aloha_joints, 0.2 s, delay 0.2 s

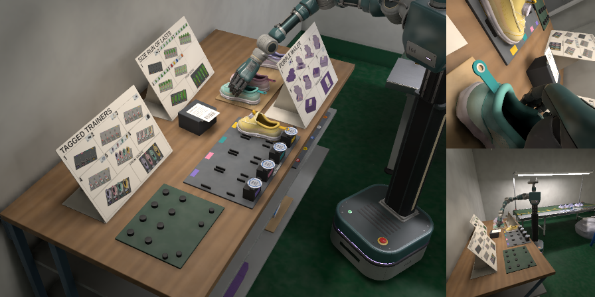R joints 43 79 -74 80 90 -15 -42, 522 -526 878, 22 -37 -90, 86 52 0, 74, tips 15 2 124, 21 91 126, 4 91 125, -12 92 122, -27 90 109. Torso joints 783. Base. Camera 1586 1009 2115, -41 -64 -65, -85 53 0
[0.754, 1.385, -1.286, 1.393, 1.573, -0.269, -0.741, 0.77, 0.015, 0.002, 0.124, 0.021, 0.091, 0.126, 0.004, 0.091, 0.125, -0.012, 0.092, 0.122, -0.027, 0.090, 0.109, 0.783, 0.000, 0.000, 0.000]

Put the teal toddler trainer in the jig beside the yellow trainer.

[0.754, 1.384, -1.285, 1.391, 1.577, -0.270, -0.744, 0.48, 0.015, 0.015, 0.124, 0.021, 0.079, 0.126, 0.004, 0.077, 0.125, -0.012, 0.078, 0.122, -0.027, 0.079, 0.109, 0.783, 0.000, 0.000, 0.000]
